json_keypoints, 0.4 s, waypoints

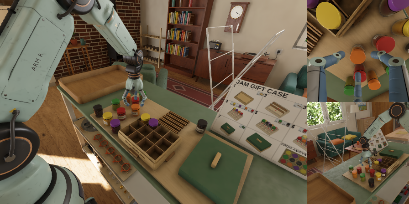R 474 135 105, 0 0 -100, -26 97 0, 71, tips 0 -44 147, 38 22 146, -38 22 147. Base. Camera 60 -373 533, 62 56 -55, 68 -73 4
{"arm": {"points": [474.4, 135.4, 225.1, 485.6, 90.8, 105.2, 462.2, 179.0, 104.9], "thumb": [0.0, -43.8, 146.6], "index": [37.6, 22.0, 146.3], "middle": [-37.5, 21.9, 146.7]}, "base": [0.0, 0.0, 0.000]}

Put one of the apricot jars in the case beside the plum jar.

{"arm": {"points": [474.3, 134.0, 197.0, 482.4, 101.5, 77.0, 465.2, 166.0, 76.9], "thumb": [0.0, -30.7, 146.7], "index": [27.6, 16.0, 146.3], "middle": [-27.5, 15.9, 146.7]}}
